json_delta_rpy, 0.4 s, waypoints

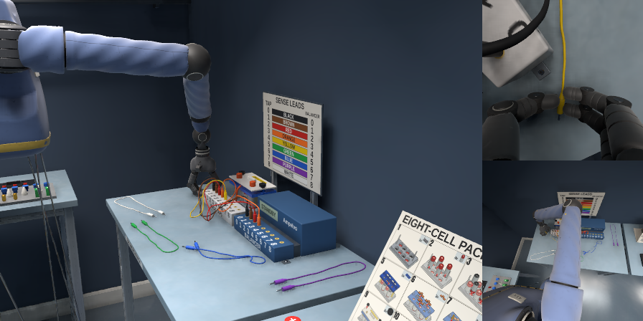R 778 99 4, 2 2 -100, -78 63 0, 4, tips 0 -16 159, 15 10 161, -15 11 161. Base. Camera 89 -1854 690, 39 89 -25, 91 -41 -2

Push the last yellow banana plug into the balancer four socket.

{"arm": {"position": {"x": -11.2, "y": 1.0, "z": 47.0}, "grip": 0.00, "thumb": {"thumb_x": 0.0, "thumb_y": 4.2, "thumb_z": -1.7}, "index": {"index_x": 0.0, "index_y": -2.1, "index_z": -1.6}, "middle": {"middle_x": 0.0, "middle_y": -3.8, "middle_z": -1.7}}}
